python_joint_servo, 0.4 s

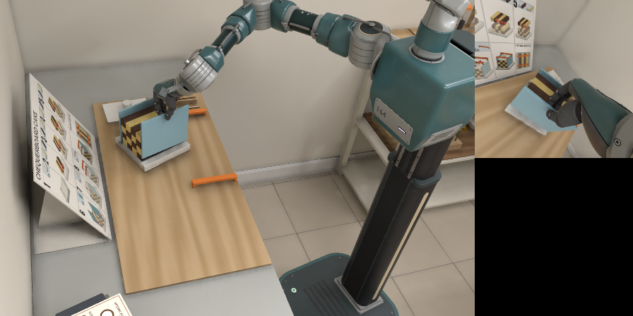R joints 79 69 -90 103 46 -94 110, 521 -415 189, 2 -3 -100, 29 -96 4, 2, tips 15 36 125, 24 55 125, 7 53 125, -10 42 57, -22 41 52. Torso joints 762. Base. Camera 975 659 1128, -41 -61 -68, -87 48 10
arm.servo_j([1.374, 1.196, -1.566, 1.801, 0.809, -1.642, 1.925])
arm.gripper.move(0.002)
arm.move_thumb(0.015, 0.036, 0.125)
arm.move_index(0.024, 0.055, 0.125)
arm.move_middle(0.007, 0.053, 0.125)
arm.move_ring(-0.010, 0.042, 0.057)
arm.move_little(-0.022, 0.041, 0.052)
torso.move(0.762)
base.move(0.000, 0.000, 0.000)

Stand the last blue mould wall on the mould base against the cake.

arm.servo_j([1.358, 1.218, -1.576, 1.824, 0.762, -1.594, 1.909])
arm.gripper.move(0.000)
arm.move_thumb(0.013, 0.044, 0.123)
arm.move_index(0.023, 0.051, 0.124)
arm.move_middle(0.006, 0.048, 0.123)
arm.move_ring(-0.010, 0.043, 0.057)
arm.move_little(-0.021, 0.041, 0.052)
